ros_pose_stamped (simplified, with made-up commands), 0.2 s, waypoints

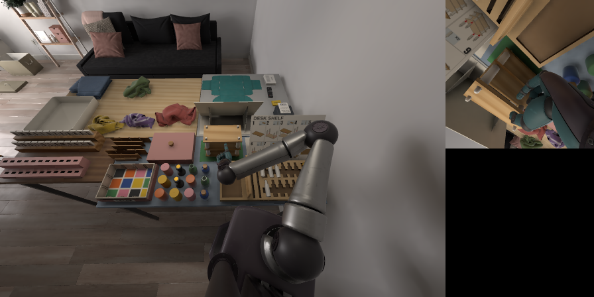R 407 328 200, 88 47 -4, -2 -6 -100, 15, tips 15 26 124, 15 68 126, 6 44 74, -10 40 66, -21 40 59. Camera 6 181 868, 49 20 -84, 38 -92 0
pose: {position: {x: 0.4073, y: 0.3281, z: 0.2000}, orientation: {x: -0.626, y: 0.359, z: -0.371, w: 0.584}}
gripper: {position: 0.0153}
thumb: {thumb_x: 0.0150, thumb_y: 0.0256, thumb_z: 0.1244}
index: {index_x: 0.0154, index_y: 0.0680, index_z: 0.1257}
middle: {middle_x: 0.0061, middle_y: 0.0437, middle_z: 0.0738}
ring: {ring_x: -0.0097, ring_y: 0.0403, ring_z: 0.0659}
little: {little_x: -0.0211, little_y: 0.0395, little_z: 0.0592}

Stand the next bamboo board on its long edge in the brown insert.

pose: {position: {x: 0.4235, y: 0.3524, z: 0.1829}, orientation: {x: -0.584, y: 0.381, z: -0.393, w: 0.600}}
gripper: {position: 0.0151}
thumb: {thumb_x: 0.0149, thumb_y: 0.0257, thumb_z: 0.1244}
index: {index_x: 0.0152, index_y: 0.0669, index_z: 0.1253}
middle: {middle_x: 0.0060, middle_y: 0.0440, middle_z: 0.0736}
ring: {ring_x: -0.0097, ring_y: 0.0404, ring_z: 0.0658}
little: {little_x: -0.0209, little_y: 0.0395, little_z: 0.0592}
